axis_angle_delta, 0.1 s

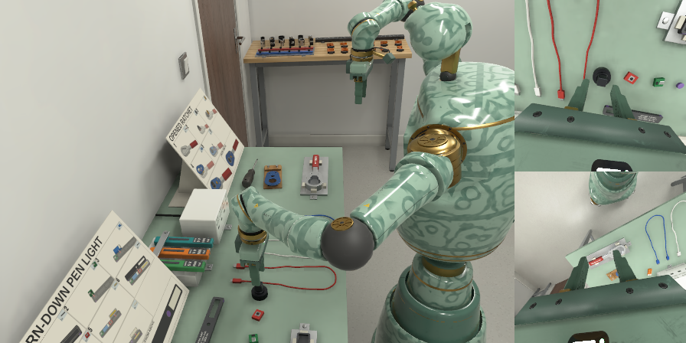R 310 -182 320, 0 0 -100, 0 100 0, 46. L 428 403 71, -1 0 -100, -19 98 0, 40. Base. Camera 42 1141 875, 38 -77 -52, -92 -40 -8

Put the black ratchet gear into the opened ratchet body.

right position: 0.0 0.0 0.0; rotation: -0.64 -0.59 0.50 0.1
left position: 0.0 0.3 -0.1; rotation: -0.08 0.02 1.00 0.6
base: 0.0 0.0 0.0
